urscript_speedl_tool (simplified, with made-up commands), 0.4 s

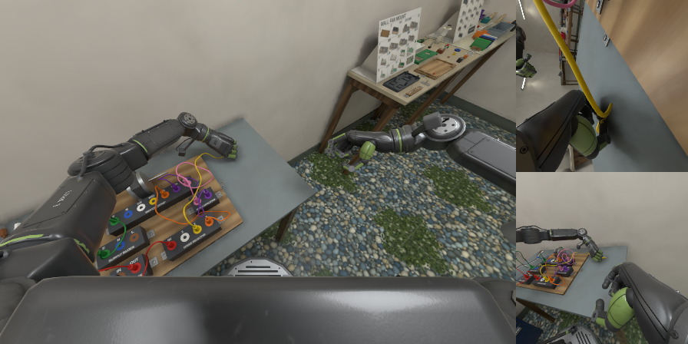R 212 389 289, -64 65 -42, -55 -1 83, 12, tips 17 28 106, 17 66 108, 6 44 74, -10 41 66, -21 39 60. L -111 584 500, 37 78 51, -75 -7 65, 1, tips 19 -35 107, 18 -58 108, 6 -44 67, -10 -40 59, -21 -40 54. Base. Head 0 56. Camera 586, 0 83 56, 100 0 0

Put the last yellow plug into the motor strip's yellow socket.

right: speedl(in_tool([0.000, 0.000, 0.000, 0.00, 0.00, 0.00]), a=5)
right: rq_move(224)
right: set_thumb([0.000, 0.000, 0.000])
right: set_index([0.000, 0.000, 0.000])
right: set_middle([0.000, 0.000, 0.000])
right: set_ring([0.000, 0.000, 0.000])
right: set_little([0.000, 0.000, 0.000])
left: speedl(in_tool([-0.035, 0.017, -0.046, -0.05, 0.05, -0.06]), a=5)
left: rq_move(255)
left: set_thumb([-0.002, 0.012, 0.012])
left: set_index([-0.003, -0.009, 0.011])
left: set_middle([0.000, 0.000, -0.005])
left: set_ring([0.000, -0.002, -0.003])
left: set_little([-0.001, -0.003, -0.007])
set_base([0.000, 0.000, 0.000])
set_head([0.00, 0.00])
